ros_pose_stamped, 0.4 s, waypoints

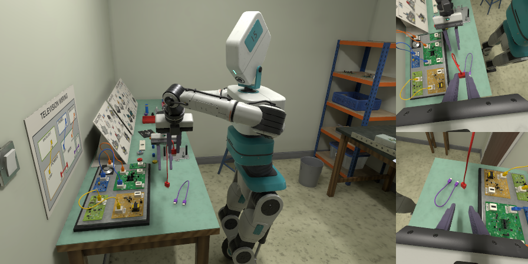R 475 72 946, 0 60 -80, 100 0 0, 42. L 445 258 1129, -1 -39 -92, -100 0 1, 20. Base. Camera 499 1168 1565, -15 -92 -37, -99 15 2
right_pose: {position: {x: 0.4754, y: 0.0721, z: 0.9455}, orientation: {x: -0.670, y: -0.672, z: -0.224, w: 0.224}}
right_gripper: {position: 0.0417}
left_pose: {position: {x: 0.4449, y: 0.2580, z: 1.1289}, orientation: {x: 0.692, y: -0.693, z: 0.140, w: 0.144}}
left_gripper: {position: 0.0197}
base: {forward: 0.0000, left: 0.0000, turn_left: 0.000}

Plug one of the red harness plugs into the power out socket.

right_pose: {position: {x: 0.4706, y: 0.0980, z: 0.9241}, orientation: {x: -0.671, y: -0.677, z: -0.215, w: 0.215}}
left_pose: {position: {x: 0.4691, y: 0.2160, z: 1.0964}, orientation: {x: 0.693, y: -0.691, z: 0.144, w: 0.142}}
left_gripper: {position: 0.0000}
base: {forward: 0.0008, left: 0.0000, turn_left: 0.000}
